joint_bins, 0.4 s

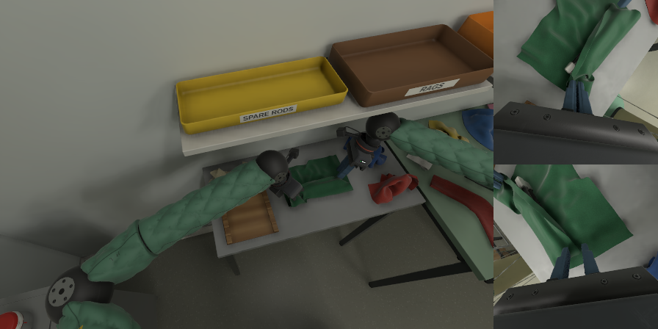R joints 76 49 -72 105 101 -86 -9, 748 -182 33, -13 36 -93, 88 -40 -28, 23. L joints 84 40 -83 112 95 -72 10, 706 12 45, -1 -41 -91, -87 -45 21, 2. Torso joints 455. Base. Camera 417 211 748, 52 -9 -85, -21 -98 -3

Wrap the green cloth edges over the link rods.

130 131 132 129 126 130 119 64 128 128 128 128 128 128 128 0 128 128 128 128
